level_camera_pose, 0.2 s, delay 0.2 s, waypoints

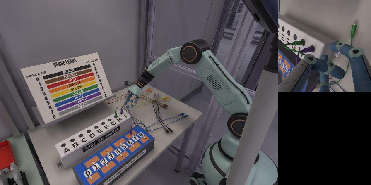R -71 613 803, -56 77 -31, 68 64 36, 28, tips 0 29 103, 17 9 146, -16 9 147. Base. Camera 742, 2 54 84, 100 -3 0
R482653451444577469568564536028t500500500i500500500m500500500 B500500500

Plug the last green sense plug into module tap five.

R485662458428569497569572502028t500500499m500501500 B500501501
